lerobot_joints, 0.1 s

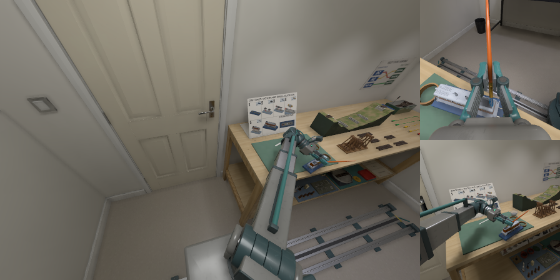R joints 46 84 116 113 -71 -102 -80, 342 -599 117, -83 -48 -29, -50 86 -1, 6. Torso joints 603. Base. Camera 34 150 756, 69 -18 -70, -25 -97 0
{"j1.pos": 45.6, "j2.pos": 84.2, "j3.pos": 115.5, "j4.pos": 113.3, "j5.pos": -71.3, "j6.pos": -101.8, "j7.pos": -79.8, "grip.pos": 6, "t1.pos": 602.6, "forward.pos": 0.0, "left.pos": 0.0, "turn_left.pos": 0.0}

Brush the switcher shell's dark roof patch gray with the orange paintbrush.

{"j1.pos": 46.1, "j2.pos": 84.3, "j3.pos": 120.4, "j4.pos": 118.1, "j5.pos": -71.3, "j6.pos": -101.4, "j7.pos": -80.0, "grip.pos": 0, "t1.pos": 602.6, "forward.pos": 0.0, "left.pos": 0.0, "turn_left.pos": 0.0}
